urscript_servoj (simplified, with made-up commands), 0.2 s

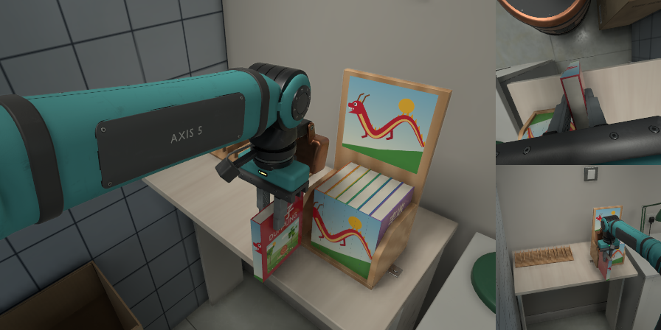R joints 48 -9 110 1 81 4, 393 -365 945, -3 4 -100, 79 61 1, 22. Base. Camera -32 -271 1350, 82 -11 -55, -18 -98 -6
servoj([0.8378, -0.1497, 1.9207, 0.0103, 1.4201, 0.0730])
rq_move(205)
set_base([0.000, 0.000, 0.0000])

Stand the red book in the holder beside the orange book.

servoj([0.8443, -0.1479, 1.9194, 0.0059, 1.4217, 0.1263])
rq_move(255)
set_base([0.000, 0.000, -0.0001])
